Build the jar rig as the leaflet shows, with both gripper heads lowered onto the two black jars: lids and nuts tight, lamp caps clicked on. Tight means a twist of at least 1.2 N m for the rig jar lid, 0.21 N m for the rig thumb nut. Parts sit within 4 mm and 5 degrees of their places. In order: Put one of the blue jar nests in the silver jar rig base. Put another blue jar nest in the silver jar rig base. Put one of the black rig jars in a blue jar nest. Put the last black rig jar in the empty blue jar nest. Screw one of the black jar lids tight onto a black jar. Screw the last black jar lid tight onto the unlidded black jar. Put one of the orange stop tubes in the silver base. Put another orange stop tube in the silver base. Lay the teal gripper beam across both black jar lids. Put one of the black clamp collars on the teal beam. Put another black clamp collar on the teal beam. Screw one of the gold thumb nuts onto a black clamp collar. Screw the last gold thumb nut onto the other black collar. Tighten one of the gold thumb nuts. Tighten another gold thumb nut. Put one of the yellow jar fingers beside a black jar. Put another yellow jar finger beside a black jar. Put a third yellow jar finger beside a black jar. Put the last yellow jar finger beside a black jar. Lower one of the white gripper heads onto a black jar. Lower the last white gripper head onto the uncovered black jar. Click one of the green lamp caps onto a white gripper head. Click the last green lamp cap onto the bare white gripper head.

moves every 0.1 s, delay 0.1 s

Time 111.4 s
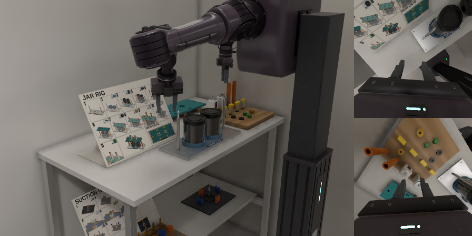C519 R564623740500600499513499401038e623526702 L489613590498597524599498516046e482542500

R509497518 L482492502494492499500e485492522
R509497519 L481493503493491498500e484483521
R509497520 L480493503493490498500e485477522
R510498521 L479493503493490498500e486475524
R511498521 L479492503494490498500e488475523
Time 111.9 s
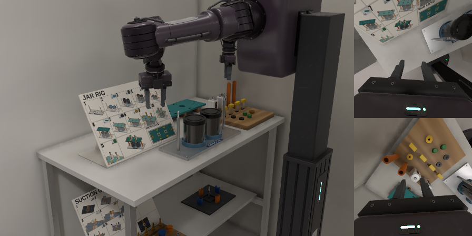C519 R569622750499600499513500401038e620526702 L479609592498599511595498532046e474535511

R508501516 L481492502494490499500e491479521
R506506511 L484493501495491499500
R504507505 L489496500496494499500e495487514
hold
L499498499
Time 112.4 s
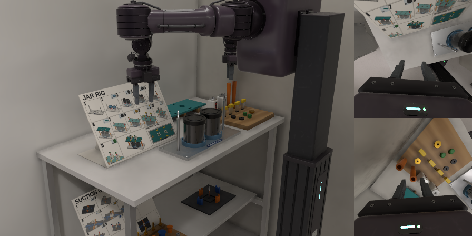C519 R573624759500600499513499401038e615528702 L469606593500600501588499547046e470525521

hold
hold
hold
R500507498
R499515498
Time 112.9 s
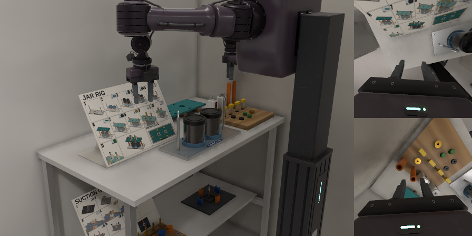C519 R573624759499600500513500401038e615528702 L469606593500600500588500548046e470524521

R499521497
R500523497
R501522498
R501517498
R501508498
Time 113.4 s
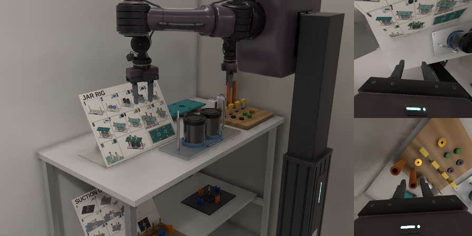C519 R573635759500600500513500401038e611534702 L469606593500600500588500548046e470524521

hold
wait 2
R500499498
R500499498500500500469
hold
hold
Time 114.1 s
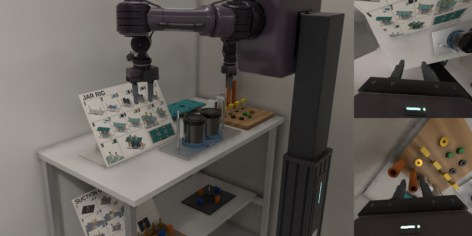C519 R572638758499600500513500401038e611536702 L469606593500600500588500548046e470524521

hold
hold
hold
hold
hold
R501495498
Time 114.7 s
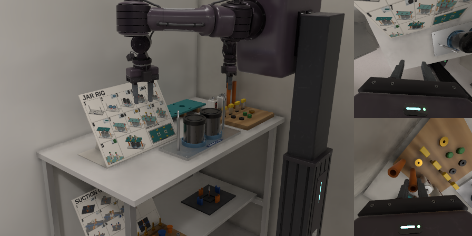C519 R572638758500600500513500401021e611536702 L469606593500600500588500548046e470524521

R501487498
R501474498
R501460498
R498453492e509475501
R493453482500499499500e510474500
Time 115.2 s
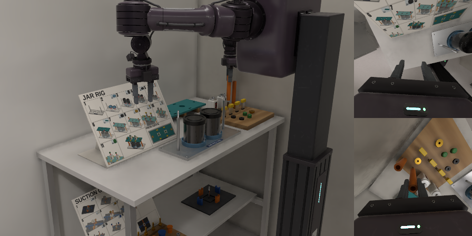C519 R572624758499600500513500401021e615530702 L469606593500600500588500548046e470524521

R488461471
R482472461500499500500
R479479456500498500500e507487498
R478482455e501485498
R478484454499499500500e496490499
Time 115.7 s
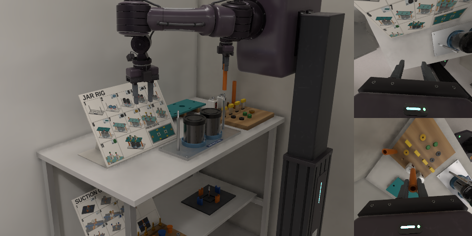C519 R564608742500600501515501401021e624519701 L469606593500600500588500548046e470524521

R478485453499498500500e492488499
R479486453e490486498
R478487453499498500500e486490499
R478489453e482488498
R478490453500498500500e479486497
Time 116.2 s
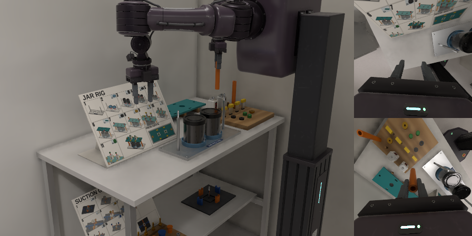C519 R550600715500600500518500402021e621513700 L469606593500600500588500548046e470524521

R478491453e477489497
R478493452499499500500e473486495
R478494453499498500500e471485493
R478494453
R478494453500498501500
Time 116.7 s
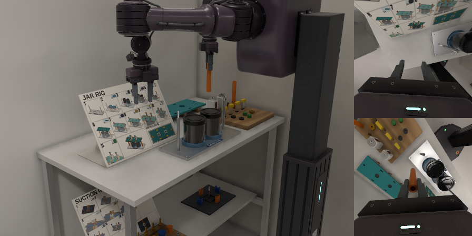C519 R537596689501600500521500402021e609505698 L469606593500600500588500548046e470524521

R478494453e467490489
R478495453499498500500e464485484
R478495453e462490482
R478494453500498500500e463496482
R478494453e464498481
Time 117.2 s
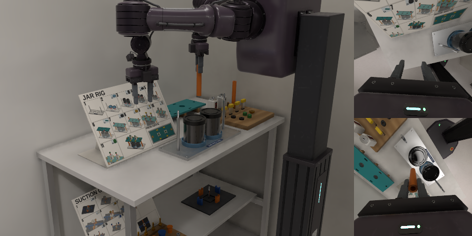C519 R524593663501600500524500403021e590499691 L468606593500600500588500548046e470524521

R479495454500498501500e465499479
R479495454e466500476
R479494454499498500500e466500472
R479494453499498500500e468494467
R479494454500498501500e471490463
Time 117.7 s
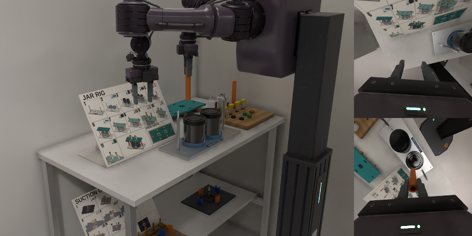C519 R511591637501600500528500404021e571498679 L468606593500600500588500548046e470524521

R480495456e474495463
R484499465
R491505480499499500500
R498507493
R501504499
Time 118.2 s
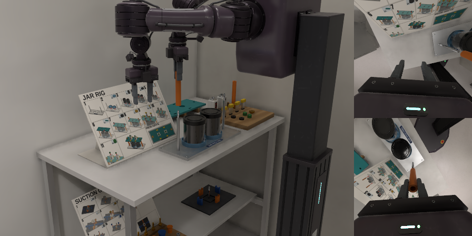C519 R501591619501600500530500405021e558497662 L468606593500600500588500548046e470524521

R502501500500500501500
hold
R502499499
hold
hold
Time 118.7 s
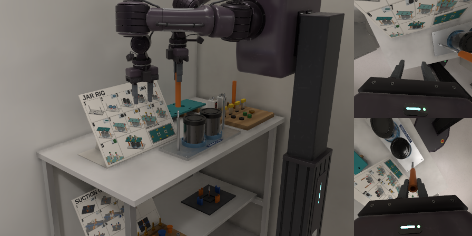C519 R501592619500600500530500405021e558498662 L468606593500600500588500548046e470524521

hold
hold
hold
R502503501
R502507501
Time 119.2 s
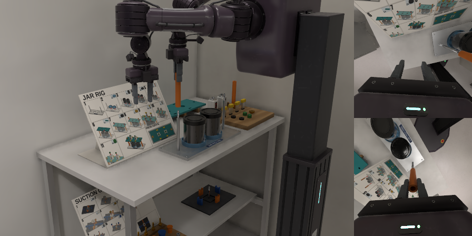C519 R501592619500600500530500405021e558498662 L468606593500600500588500548046e470524521

R502509501
R502508501
R502506501
R502505500
R502503500
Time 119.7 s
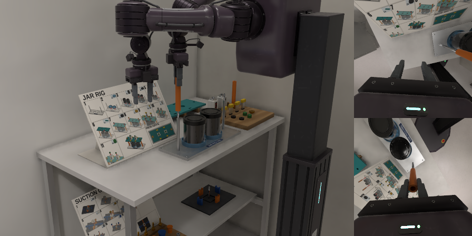C519 R501597620500600500530500405021e557500663 L468606593500600500588500548046e470524521

L502499500
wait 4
R503499501
hold
hold
R502499500
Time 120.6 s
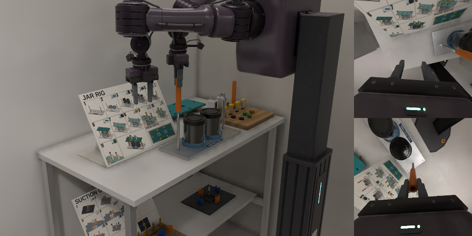C519 R502597620500600500530500405021e557501663 L468606593500600500588500548046e470524521

hold
R502500500
R502505500
R502511500
R502515500
R502519500
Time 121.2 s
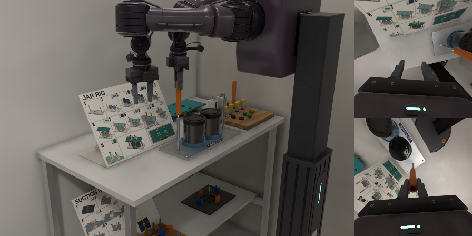C519 R502601620500600500530500405021e556502663 L468606593500600500588500548046e470524521

R502524500e493512496
R502530501e492515495
R502536501e491521495
R502541501e490526494
R502542501e490526492
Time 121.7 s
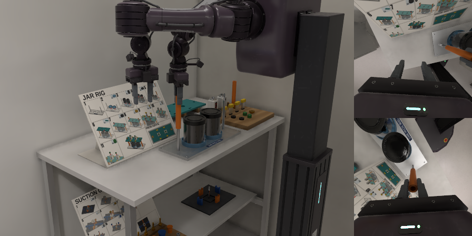C519 R502618620500600499530500405021e553510662 L468606593500600500588500548046e470524521

R502542501
R502537501
R502529501e497530499
R502520501e498524500
R502512501e498513498
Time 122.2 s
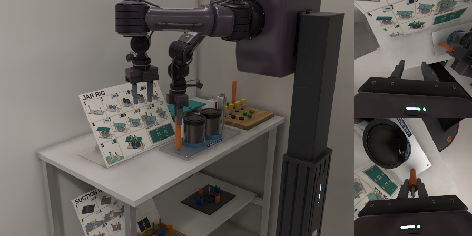C519 R502638619500600500530500405021e549525660 L468606593500600500588500548046e470524521

R502505501
hold
hold
R502499501500500500515
R502499501500500500514
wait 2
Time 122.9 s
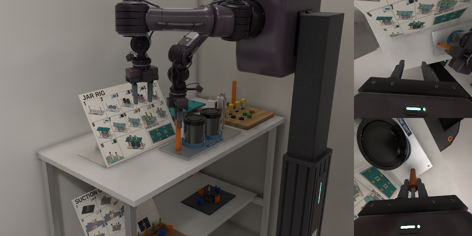C519 R502640620500600500530500405021e549528660 L468606593500600500588500548046e470524521

hold
hold
R502497500
R502490500
R501481500
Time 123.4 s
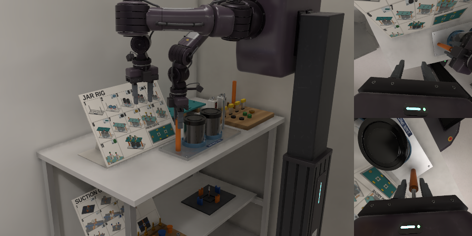C519 R502640620500600500530500405035e549528660 L468606593500600500588500548046e470524521

R502468501
R504456504500497500503
R510457515500490500500
R516464528500482500500e519467521
R522477539500476500500e524470524
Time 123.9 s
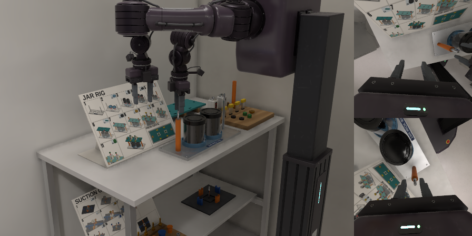C519 R503624621500600500534500406035e553516666 L468606593500600500588500548046e470524521

R525488545500472500500
R526493547500470499500
R526494547500470500500
R526494547500470500500e531482519
R526493547501470500500e532487519
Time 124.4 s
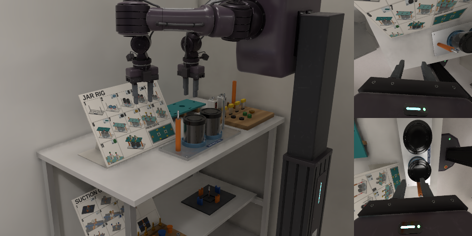C519 R515615644500600500575500434038e570503681 L469606593500600500588500548046e470524521

R525493546501470500500e536500525
R526494547500470500500e539510527
R527494548500470500500e541514525
R526494548500470500500e542516522
R526494547501470500500e538513516
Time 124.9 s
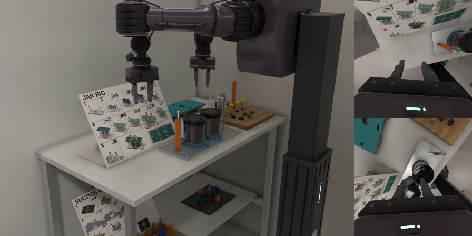C519 R529611670499600500599500485038e592503694 L468606593500600500588500548046e470524521

R526493546501470500500e535511511
R526493546501470500500e530505506
R525494546500470500500e527504504
R525493546500470500500e525506503
R526493547501469500500
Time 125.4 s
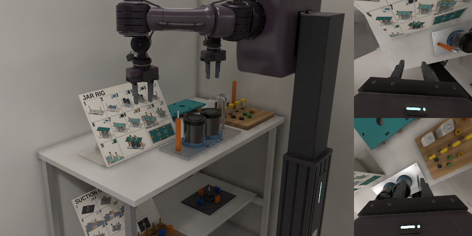C519 R544607699499600499589501546038e613508699 L469606593500600500588500548046e470524521

R525493547501469500500e517504501
R524493546500470500500e513505501
R526494545500470499500
R525493546501470500500
R525493546501470500500e503502500
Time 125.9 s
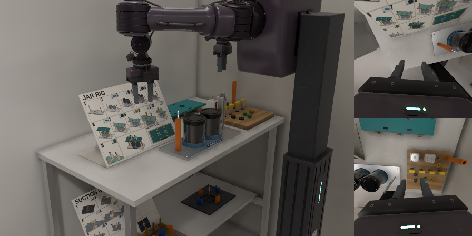C519 R557605722500600499554501584038e624510700 L469606593500600500588500548046e470524521

R525493546501469500500e497503501
R525493546501469500500e491503502
R525493546500470500500e485504502
R525495545500470500500
R524498544501470500500
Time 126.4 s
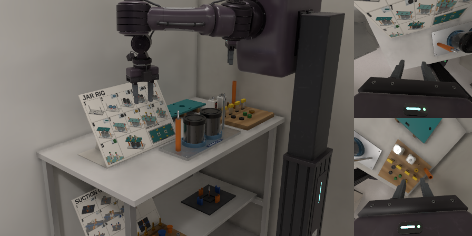C519 R571601749500600499499501600038e623511700 L469606593500600500588500548046e470524521

R520512537501474500500
R515529528501481500500
R509542515501490500500e477535503
R504545503
R502537498501499500500
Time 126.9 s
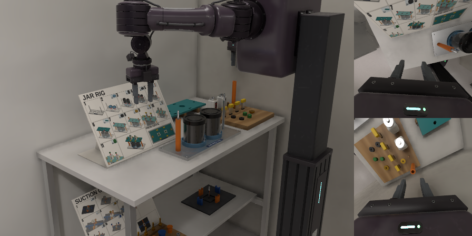C519 R582612770500600499454501589038e610520702 L469606593500600500588500548046e470524521

R501523497
R500509497
hold
hold
hold
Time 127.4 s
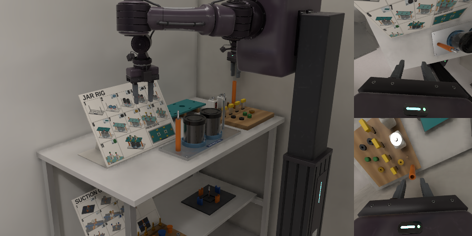C519 R582623770500600500453500589038e609527702 L469606593500600500588500548046e470524521

R501499498
hold
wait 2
R501499496
R500499495
hold
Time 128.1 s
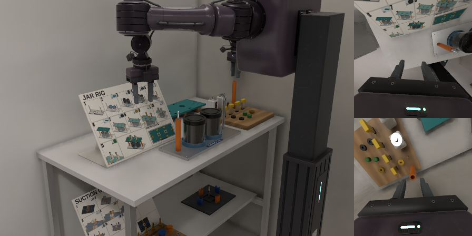C519 R582624769500600500453500589038e609527702 L469606593500600500588500548046e470524521

hold
R500499498
R499506497
R499514496500501499500
R499521497
R499523498
